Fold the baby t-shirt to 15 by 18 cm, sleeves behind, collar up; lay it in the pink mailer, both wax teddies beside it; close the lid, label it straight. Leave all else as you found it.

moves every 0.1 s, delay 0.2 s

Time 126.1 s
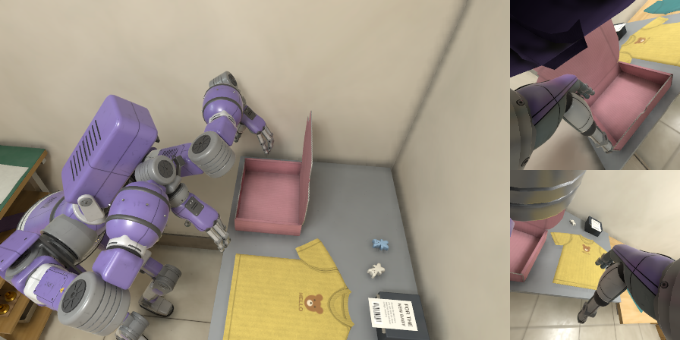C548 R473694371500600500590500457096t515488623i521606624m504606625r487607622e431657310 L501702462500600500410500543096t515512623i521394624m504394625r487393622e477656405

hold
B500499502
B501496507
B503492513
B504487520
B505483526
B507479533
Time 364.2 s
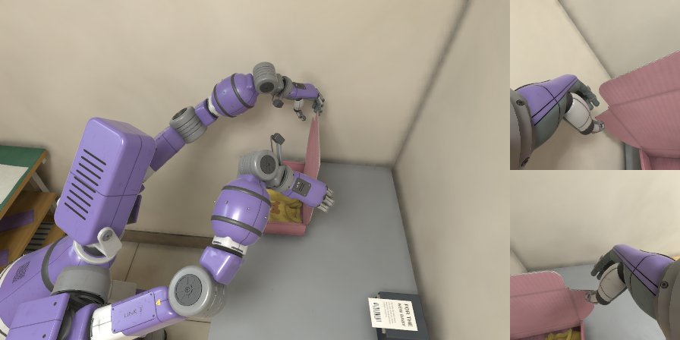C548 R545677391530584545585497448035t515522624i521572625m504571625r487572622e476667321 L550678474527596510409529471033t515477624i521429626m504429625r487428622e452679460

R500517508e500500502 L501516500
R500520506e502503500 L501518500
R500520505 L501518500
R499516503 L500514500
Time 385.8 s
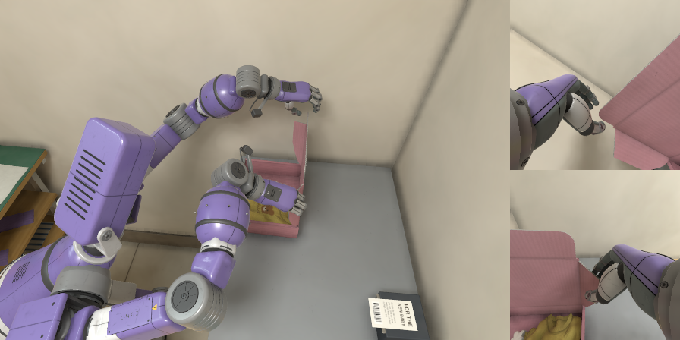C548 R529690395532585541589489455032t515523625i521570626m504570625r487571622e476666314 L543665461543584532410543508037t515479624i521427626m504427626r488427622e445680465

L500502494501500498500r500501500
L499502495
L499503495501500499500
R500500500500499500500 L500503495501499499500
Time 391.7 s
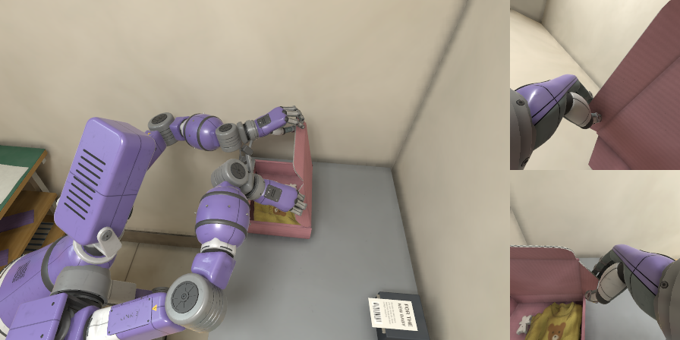C548 R529690395531585541589489456032t515523625i521570626m504570625r487571622e476666314 L538674453586540532457590504000t514462624i521450624m504446625r487441622e425700478

L497504500499499494500
L497504500500500494500
L497504500500500495500
L497504500499500496500t507471486r501508496
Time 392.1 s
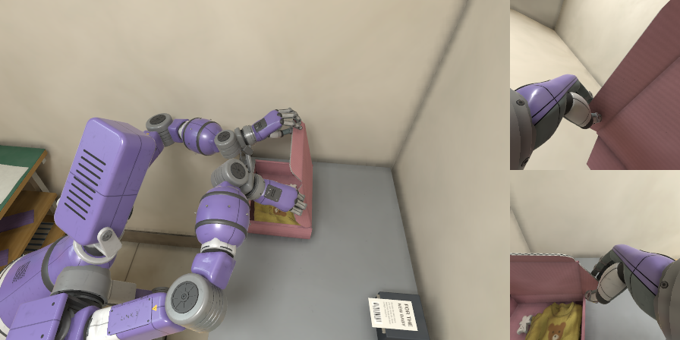C548 R529690395532585541589489456032t515523625i521570626m504570625r487571622e476666314 L537675454589531532466594503000t514462624i521450624m504446625r487441622e423702479

L498503500499499496500
L499503500500499497500
hold
L501501500500500499500
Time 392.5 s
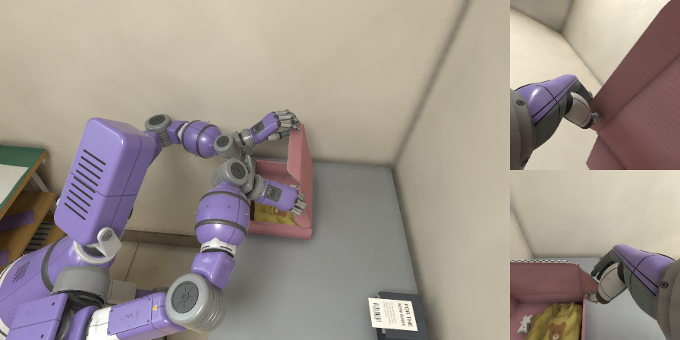C548 R529690395532585541589489456032t515523625i521570626m504570625r487571622e476666314 L535676454591527532471596503000t514462624i521450624m504446625r488441622e422703479

L501501500
hold
R500501500 L501501500500500500500
L501500500500499503500
R501502499 L502499500500499507500
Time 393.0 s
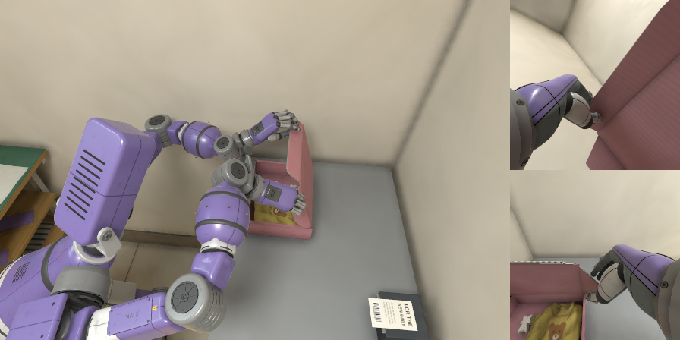C548 R529690395532585541589489456032t515523625i521570626m504570625r487571622e476666314 L535677454591526532472596503000t515462624i521450624m504446625r488441622e422703479

R503503498 L504498500501499511500
R504504498 L505498500501500513500
R505503498 L506498500501500514500
R505502499 L507499500501500513500
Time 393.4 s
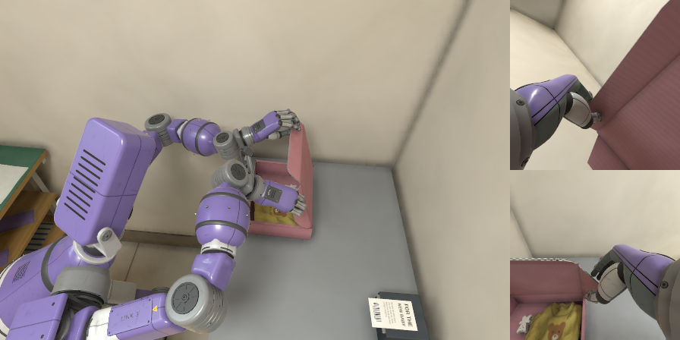C548 R529691395532585541589489456032t515523625i521570626m504570625r487571622e477666313 L536676454588535532462593504000t515462623i521450624m504446625r488442622e422701479

R505501499 L507499500501500511500t506472487i499517491
R505500500 L507499500501499509500
R505499500 L507500500501499507500
R505499500 L507500500500500506500
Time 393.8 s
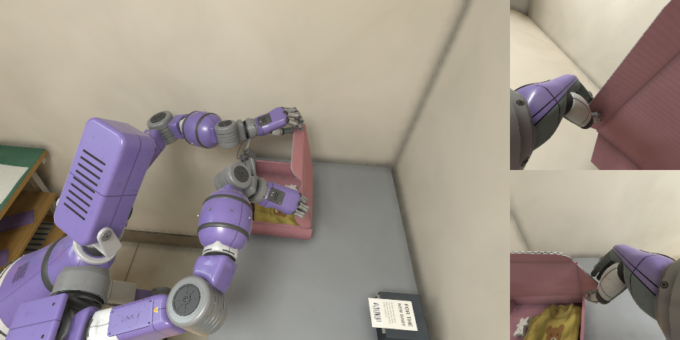C548 R531692394532585541589489456032t515523625i521570626m504570625r487571622e477667313 L538675453580550533446584506000t515461623i520450625m504447625r488443621e426698478

R505499500 L507501500500500505500
R504499500 L508501500500499504500
R504499500 L508501500500499504500
R505500499 L508501500500499503500
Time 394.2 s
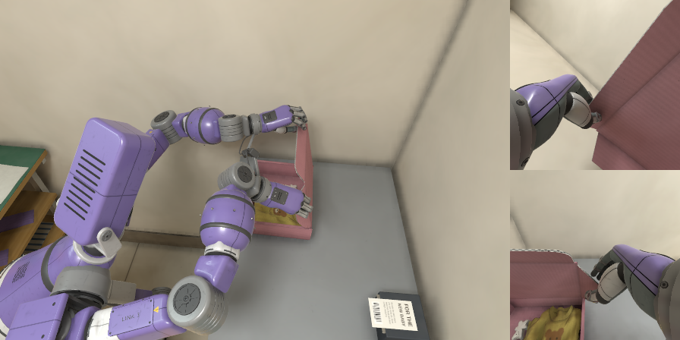C548 R533691394531585541589489456032t515523625i521570626m504570625r487571622e477667313 L540675453575557533438578507000t515461623i519450624m504447625r488443621e430696476

R505500500 L507502501500500503500
R505499500 L507502501500500503500
R505499500 L508503501500499503500
R505499500 L508503500500499503500
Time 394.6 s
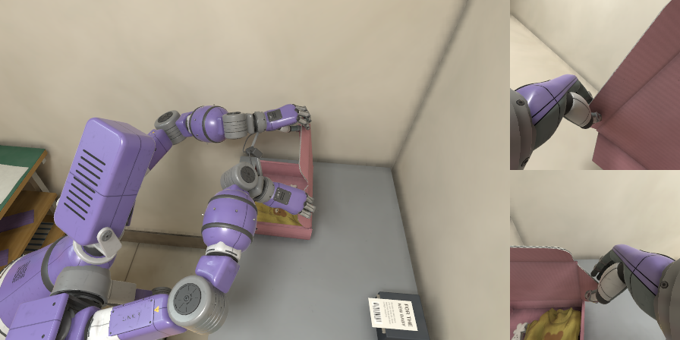C548 R535691394531585541589489456032t515523625i521570626m504570625r487571622e477668314 L543674453572560534434575507000t515461623i519450624m504447625r488443621e434695475

R505500500 L508503500500499503500
R505500500 L508504501t507473488i500518491m501509495r500505498
R505500499 L507504501
R505500500e499497501 L508504501500500501500
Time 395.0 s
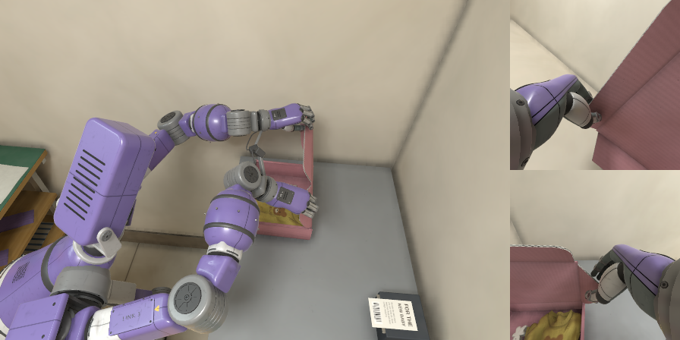C548 R536690394531585541589489456032t515523625i521570626m504570625r487571622e477668314 L545673452570563534431572507000t515461623i519450624m504447625r488443621e437694473

R506500500 L508505500500500502500
R506499500 L508505501
R506501499 L508506501499499501500
R505500500 L508506501
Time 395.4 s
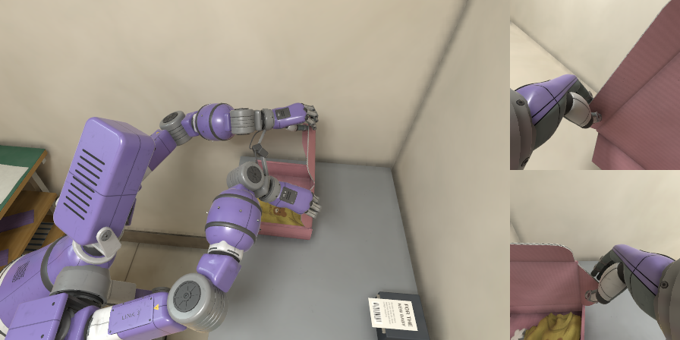C548 R538690394532585542589489456032t515523625i521570626m504570625r487571622e477667314 L548673452569564534430571508000t515461624i520450624m504447625r487443621e439693472

R505500500 L508506501500499501500
R505500500 L508506501
R505501500 L507506501499499501500
hold
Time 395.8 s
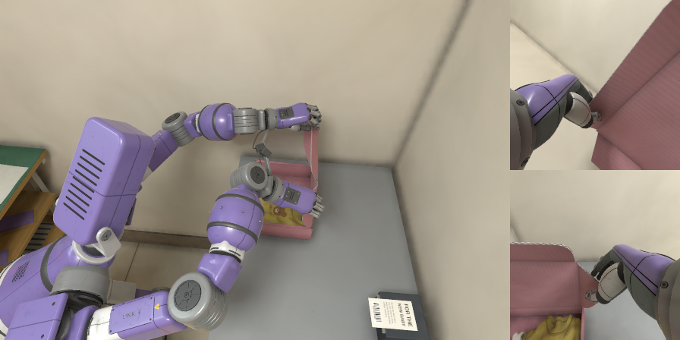C548 R540690393531585541589489456032t515523625i521570626m504570625r487571622e477668315 L550673452568565534429570508000t515461624i520450624m504447625r487443621e441693470

hold
hold
hold
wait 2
R502501501
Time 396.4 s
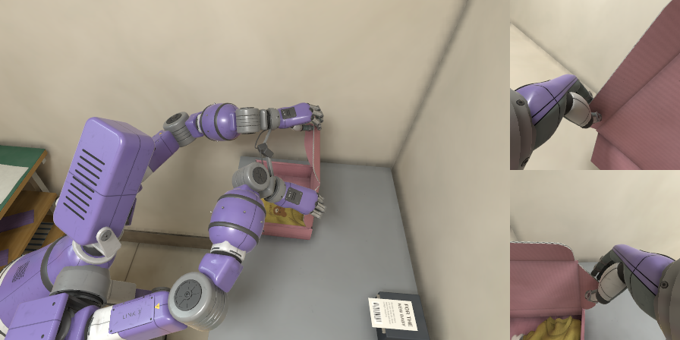C548 R541690393532585541589489456032t515523625i521570626m504570625r487571622e477668315 L551673452568565534429570508000t515461624i520450624m504447625r487443621e442693470

hold
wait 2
L503507502500499499500
L502507502499499497500
L502508502498499493500e494506504
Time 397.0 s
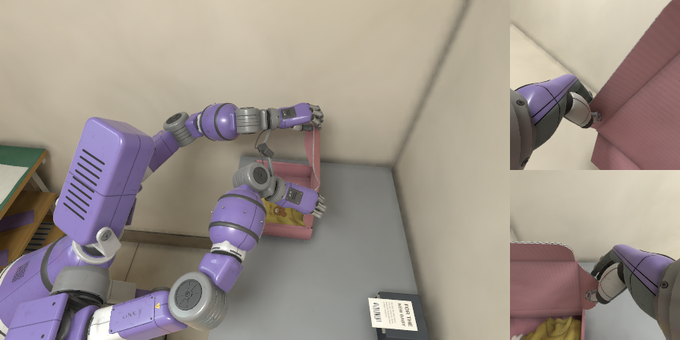C548 R541690393532585541589489456032t515523625i521570626m504570625r487571622e477668316 L551673452568565534429570508000t515461624i520450624m504447625r487443621e442693470

L501509502498499490500
L501510502498499488500t506474488i499519490
L501511502498500487500
L501512502498500486500
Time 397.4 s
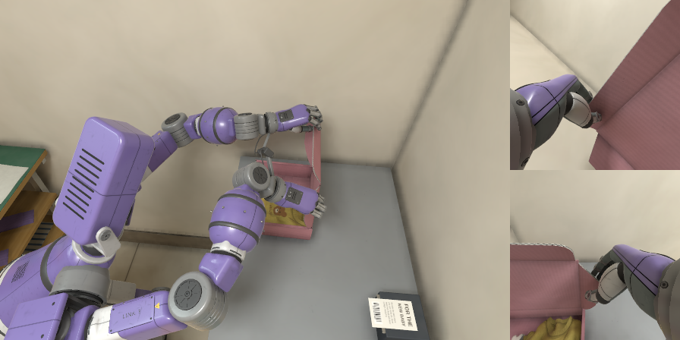C548 R541690393532585542589489456032t515523625i521570626m504570625r487571622e477668316 L551673452575557534437578506000t515461624i520450625m504446625r487442621e440695471

L500513503498499486500
L500514502498499486500
L500514502498499486500
L499515502498500487500
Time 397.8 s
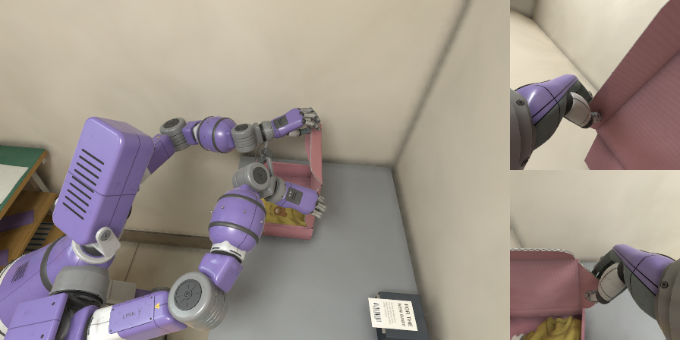C548 R541690393532585542589489456032t515523625i521570626m504570625r487571622e477668315 L550674452585541533455589505000t515461623i520449625m504446625r487442621e437701473

L499515502498500488500
L500515502498500489500t506476489m501510495r501506497e498515499
L502514502499500491500e500512498
L502514502499500492500t505476489i499521489e500512498
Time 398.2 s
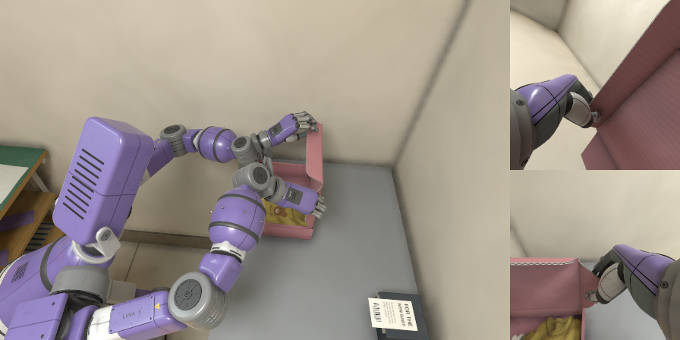C548 R541690393532585542589489456032t515523625i521570626m504570625r487571622e477668315 L549677452591525532473596503000t515460623i520449625m504446624r487444620e435709473

L501514501499499493500
L502514501499499494500r500502499
L502514501499500494500
L502514501499500496500
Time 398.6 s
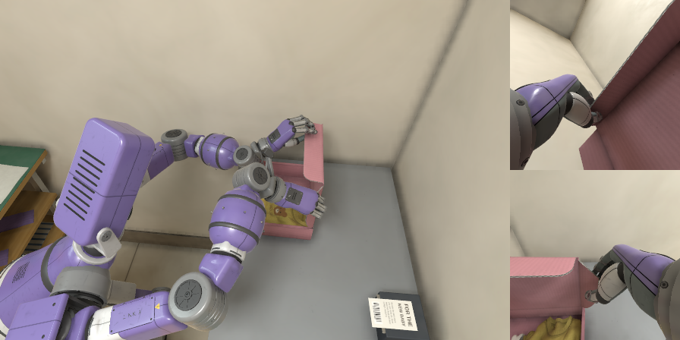C548 R541690393532585542589489456032t515523625i521570626m504570625r487571622e477668316 L549679452594514532485599502000t516460623i520449625m504448624r488447619e435713472

L503514501499500497500t502475488i499522488m501507496r500498502
L504513501499500497500
L504513501500500498500
L504513501500500499500i499521489m500506497r501501500
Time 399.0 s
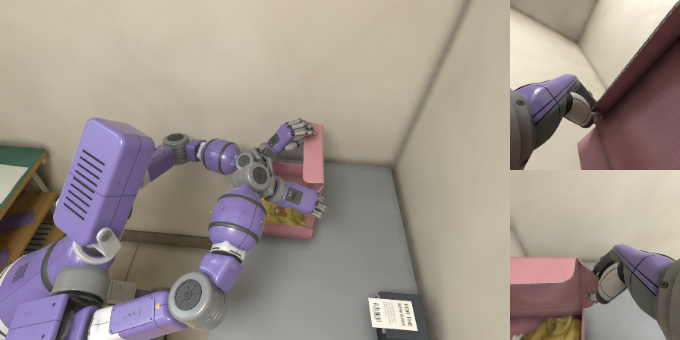C548 R541690393532585542589489456032t515523625i521570626m504570625r487571622e477668316 L549681452595507532493600501000t517460623i520448625m504449624r487447620e435717471

L504512501
hold
Lt501476489r500501500
hold
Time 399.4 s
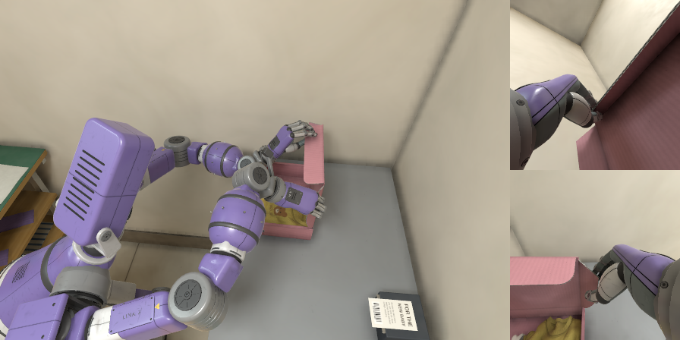C548 R541690393532585542589489456032t515523625i521570626m504570625r487571622e477668316 L549682452595503532496600501000t517460623i521447625m504448624r488447620e436719470

hold
L503508501t500484494i499515494m501504498
L503507501t500496499i500504499m500501500
L502505501t500501500i500499500m500499500r500499500
L502502501500500502500t500500499i500501499m500501499
L501499501500500502500t500501500i500502499m500501499r500498500
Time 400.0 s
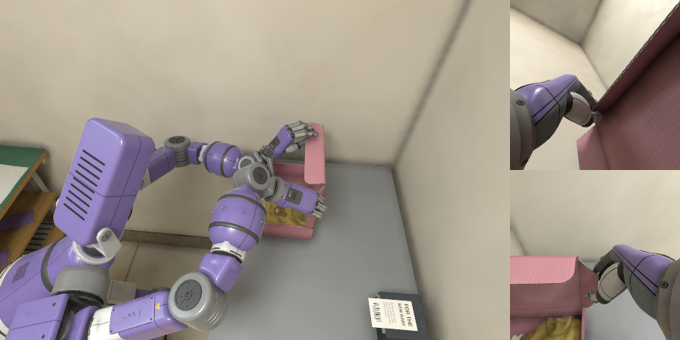C548 R541690393532585542589489456032t515523625i521570626m504570625r487571622e477668316 L549683452595504532496600501000t517460624i521444626m504446625r488448620e436719470

L500497501500500502500t500501500m500502499r500499500
R500500500 L500497501t500505500i500498499m500498499r500495500
L499497502500500501500
L499497501500500501500t499509501i500491499m500491499r500489501
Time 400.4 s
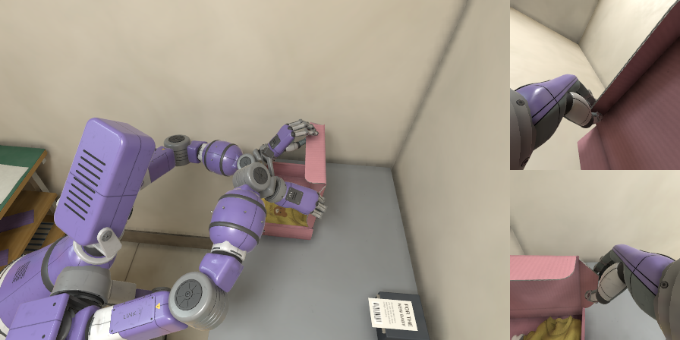C548 R542690393532585541589489456032t515523625i521570626m504570625r487571622e477668316 L549681452595506532493600501002t517461623i521443626m504444625r488445620e436718470

L499497501500500502500t499504501i500495499m500495499r500493501
L498497501500500502500t499508501i500492500m500490500r500489500
L497496501500500502500t499504500i500498500m500494500r500493500
L496496501500500503500t499509500i500493501m500489500r500488500
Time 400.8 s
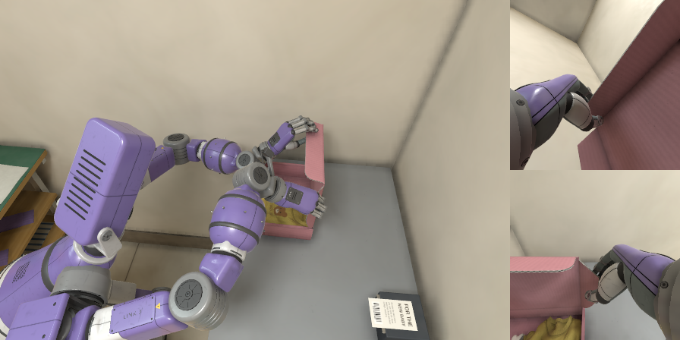C548 R542690393532585541589489456032t515523625i521570626m504570625r487571622e477668315 L549680452594508532491600501017t516468624i521436625m504436624r488434621e435717471

L495496501500500503500t499504500i500498500m500498500r499494500
L494496501501500504500t500508500i500493500m500496501r499495500
L493496502501500505500t500504500i500497500m500501501r500503500
L493495503500501507500t500506500i500495500m500497500r500501500
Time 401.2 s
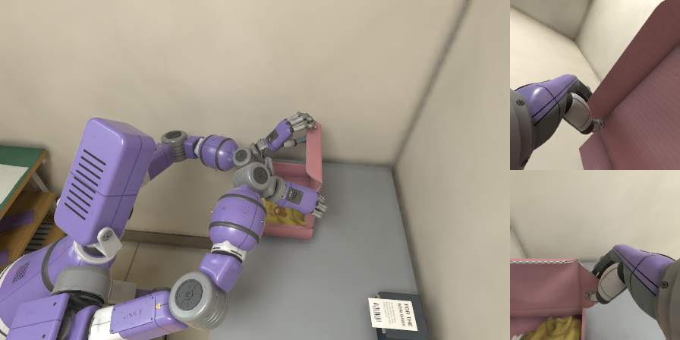C548 R542690393532585541589489456032t515523625i521570626m504570625r487571622e477668315 L547679453594512532487599501031t515475624i521431625m504427624r488423621e434715472

L492494504499501509500i500497500m500498500
L490493506499501512500
L489492509499501515500
L490492511499501516500
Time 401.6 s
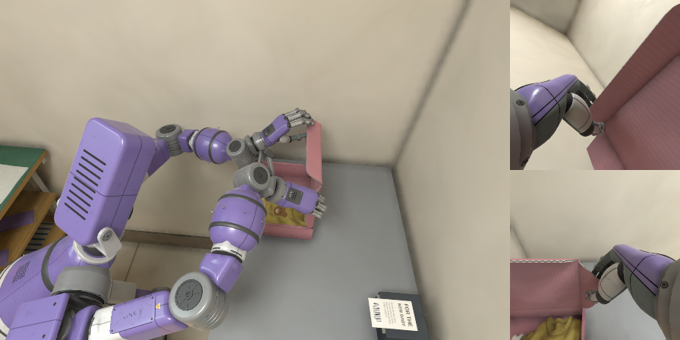C548 R542690393531585541589489456032t515523625i521570626m504570625r487571622e477668315 L544677454592523531475597501041t515481624i521425625m504425625r487424621e430710475

L492494512498501516500
L496496511496501515500
L499497510494499515500t500499500r500501500
L502498509493498515500
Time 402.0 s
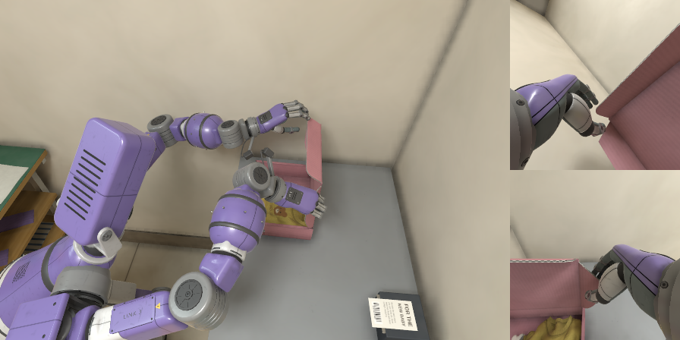C548 R542690393532585541589489456032t515523625i521570626m504570625r487571622e477668315 L539675459585544529454589499042t515482624i521425625m504425625r487424621e425702478

L505499508492498514500e511488496
L506499509491497513500i500501500m500501500
L506499509492497513500
L506500508492497513500t500496500i500502500
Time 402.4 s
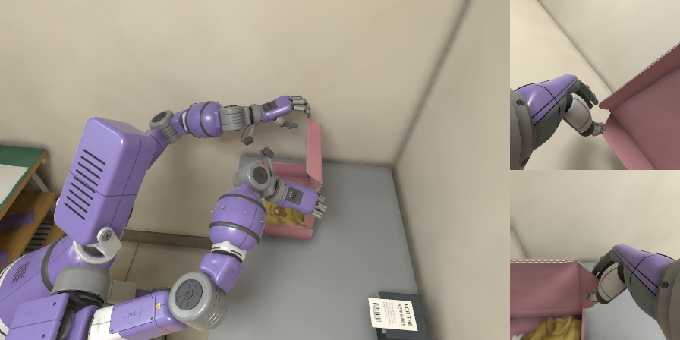C548 R542690393532585541589489456032t515523625i521570626m504570625r487571622e477668315 L540674463573564525437577489041t515481624i521425625m504425625r487425621e428697477

L507499508492497513500t500499500i500501500r500501500
L507499508492497513500t500497500i500501500m500501500
L507499508492497513500t500501500i500499500m501500500
R500500500500501500500 L507500507491497513500i500500501m500501500
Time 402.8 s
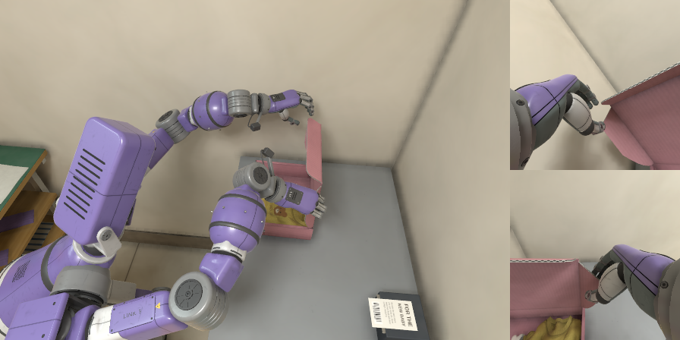C548 R542690393532585541589489456032t515523625i521570626m504570625r487571622e477668315 L542675466558579519424561477038t515479624i521426625m504426625r487425621e435693474

Rm500501500 L506501506491496513500t500501500i500499500m500499500r500501500
R499499501499502501500 L506502505491496512500i500501500m500501500
R498498501499504502500t500499500i500501500 L506503504491495511500m500499500
R497498501499505503500 L507505505490495510500t500496500i500504500m500501500
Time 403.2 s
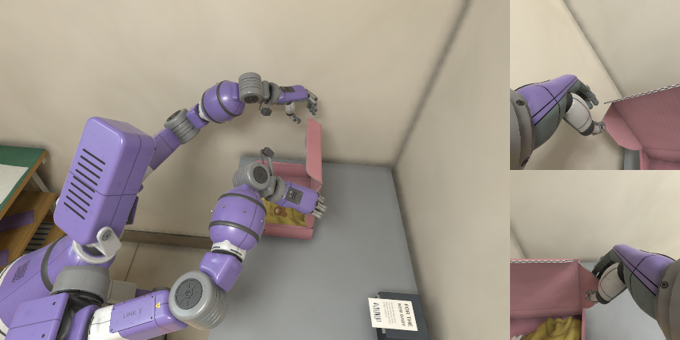C548 R542690393532585541588489455032t515523625i521570626m504571625r487571622e477668316 L544675469540591510415541467038t515479624i521426625m504426625r487426621e444688468

R497498500499505503500 L507507505490495510500t500499500i500502500m500501500r500501500
R497498500499505503500 L506509504490495511500t500496500i500502500
R497498500499505502500 L505512503490496510500t500501500i500499500m500502500
R498498500499504502500 L503514502492496508500m500501500
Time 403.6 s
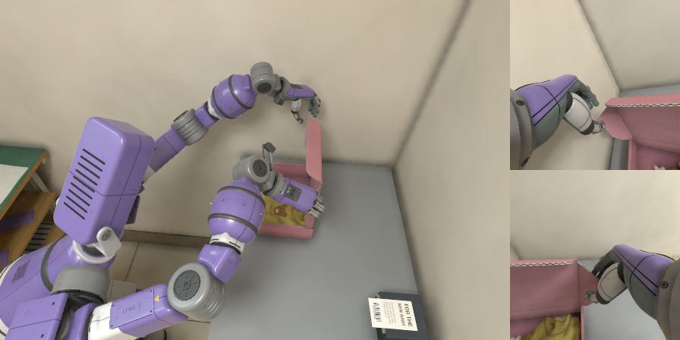C548 R540689394531587537585491449034t515523625i521571626m504571625r487571622e476667319 L547678470525597498413521456034t515477624i521429625m504427625r487427621e452682461

R499499501 L501516501495497505500t500501500i501500500
L501516500498499502500i500501500
L500515500
L500509500
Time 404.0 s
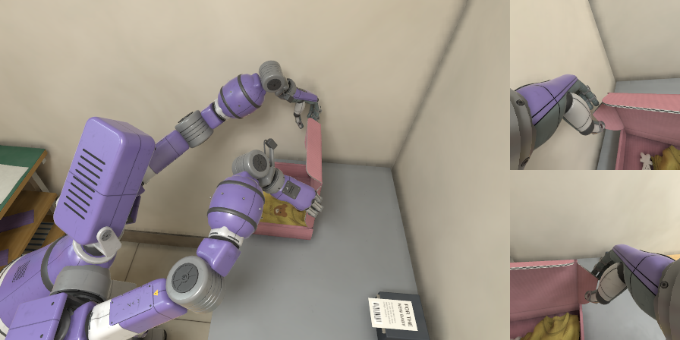C548 R540689394531589535583493445034t515523625i521571626m504571625r487571622e475666323 L547685470515598488414507450035t515478624i521428625m504428625r488428621e457679455

hold
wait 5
R499500500
hold
hold
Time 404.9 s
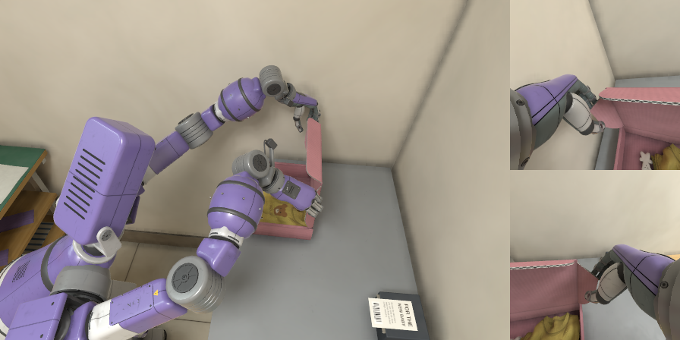C548 R540689394531589535583493445034t515523625i521571626m504571625r487571622e475666323 L547688470515598488413507450034t515478624i521429625m504428625r488428621e456682456

hold
R499500500 L499500500
R497500501500501499500 L496501499500500499500
R495500502 L494501499
R494501503500500498500 L494501499499500499500
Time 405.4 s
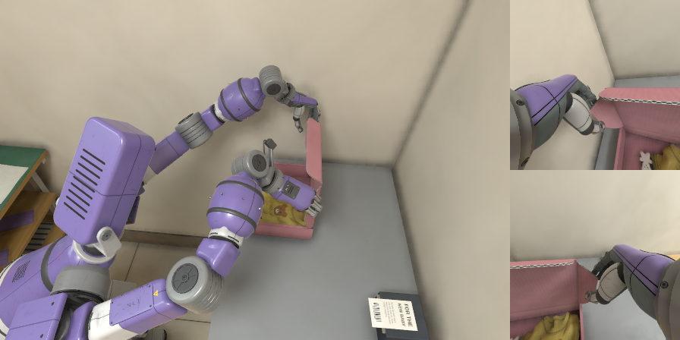C548 R539689394531588535583493445034t515523625i521571626m504571625r487571622e475666323 L547688470515598488413507450034t515478624i521429625m504428625r488428621e456682457

R495501503 L495501498499500498500
R495501502499500499500 L496501498e491503509
R495500504499500499500 L496501497500500499500
R496500505 L496500496
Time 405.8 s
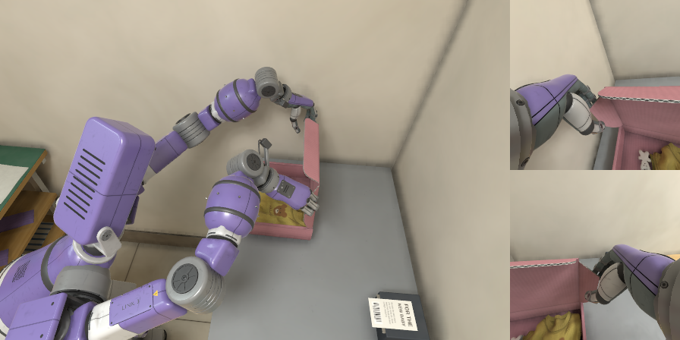C548 R537689395533588535583491444034t515523625i521571626m504571625r487571622e475666322 L545688469518598488414509450034t515478624i521428625m504428625r488428621e453685460

R497500505 L496500495
R497501505 L496500496
R497501506i500498499 L497500496
R497500506500500499500 L497500495500500499500i501501500
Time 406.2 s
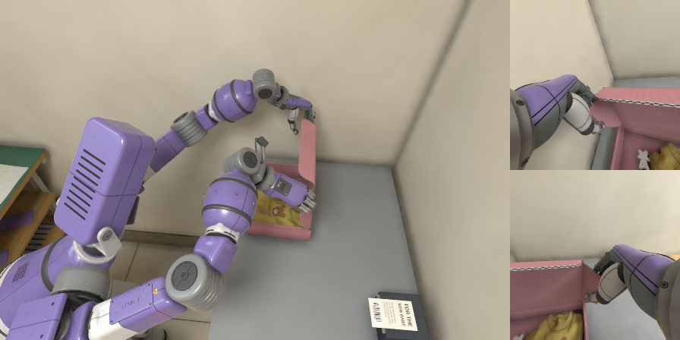C548 R535689396534588534583490444035t515523625i521572626m504571625r487571622e475666324 L543688468518598488414510450035t515478624i521428625m504428625r488428621e451685462

R497500505 L497500495
R497501505500500499500i501498500e498498503 L497500496
R497501506e497497504 L497500496499500499500
R498501506500500499500 L497501496
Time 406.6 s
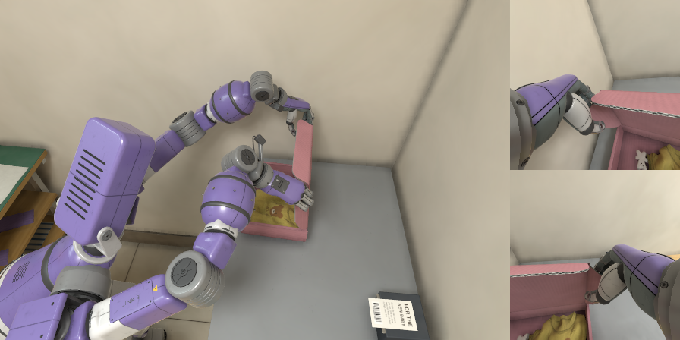C548 R534689399535587534582489444034t515523625i521572625m504571625r487571622e474666325 L542688466519597488414511450035t515478624i521428626m504428625r488428621e449686464

R498500506 L497501496500500499500
R498500506500499499500 L498501496i500502499
R499500506 L498501496500500499500
R499501506500500499500i499500500 L498501496
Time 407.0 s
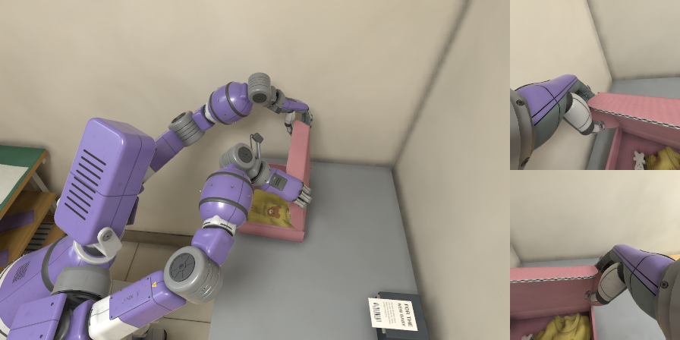C548 R533689401536587534582488444034t515523625i522571625m504571625r487571622e473665327 L541689464521597488414512450035t515478624i522428626m504428625r488428621e448687465

R498501505 L498500497500501499500i499502500
R498501504500500499500 L499500498
Ri500501500
Rm500497499
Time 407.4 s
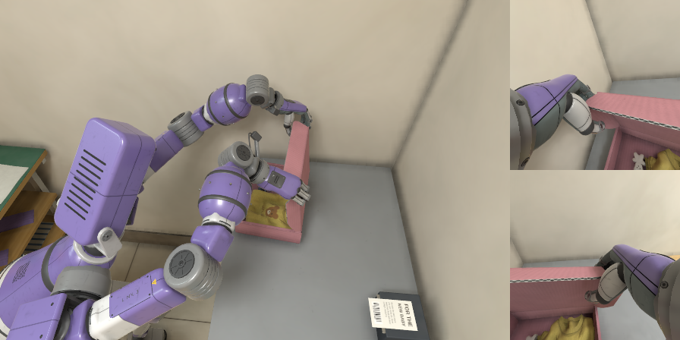C548 R533689403537586534582487445034t515523625i521570625m504573626r487571622e473665329 L540689463522597487414513450035t515478624i521428625m504428625r488428621e447688466

Rt500500499
Li501504500
L500500499
Rm500497500
hold
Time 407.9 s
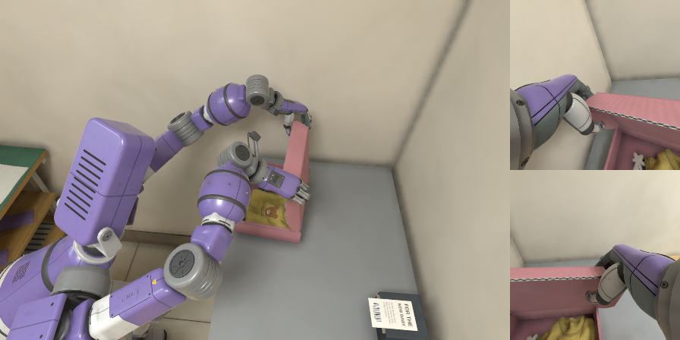C548 R533690404537586534582486445034t515523624i521571625m504573625r487571622e473665329 L540689463522597487414513450035t515478624i521428626m504428625r488428621e447688466

Rm500496499 Li500504499
Rt500499501m500496499
R500500499500502500500 L500501500499499499500
R500500496501504499500 L500501501
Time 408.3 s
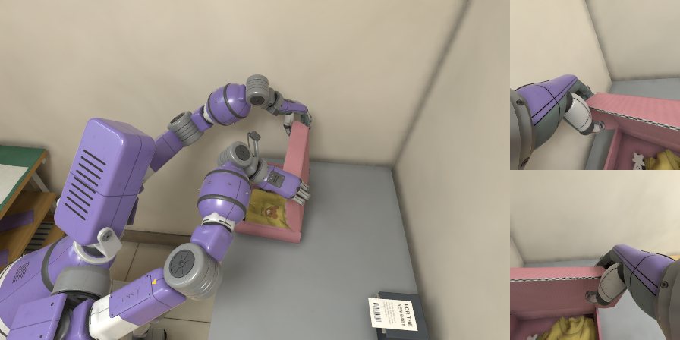C548 R533690404537586534582486445034t515522624i521571625m504572626r487571622e473665329 L540689463522597487414513450034t515478624i521428626m504428625r488428621e447688466

R499501495502505499500 L500500502498498499500
R499501493502506499500t500501500 L501500502498498499500
R499501493502506499500 L501501503498498499500
R499500494502505499500 L501501503498498498500i500498500
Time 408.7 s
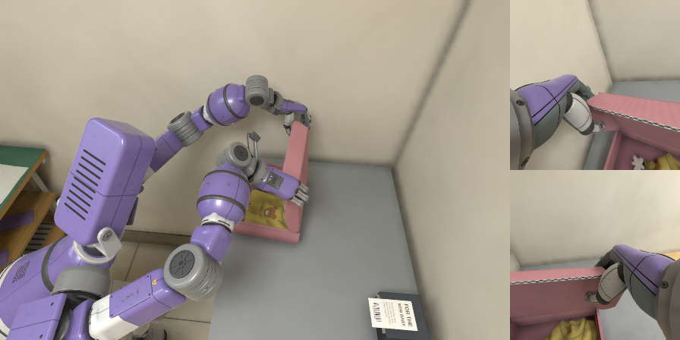C548 R532690402541585534579486440035t515521625i521571625m504571625r487571622e473665329 L540689463524596486416513448033t515478624i521431625m504428625r488428621e447689466

R499500494502506500500 L501500503498498498500
R499500495502506499500m500501500 L501500503498498499500
R499501495503506499500m500502500 L501500503498498499500i500499500
R499501495503506499500 L501501502498498498500m500501500r500501500
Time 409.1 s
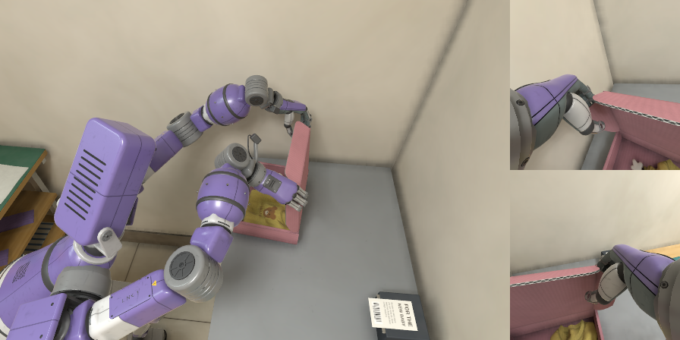C548 R532690399545583533573487433033t515522625i521571625m504569625r487571622e473665328 L541689464526595484417513445034t515478624i521430625m504428625r488428621e446690467

R498500494503507499500 L501501503498498498500
R498500495502507498500 L501500503498498499500
R498500495502506498500t500501500i500499500 L501500503498497499500t500498500
R497501495503506499500e499497500 L502501502498497498500t500493499i500502500m500501500
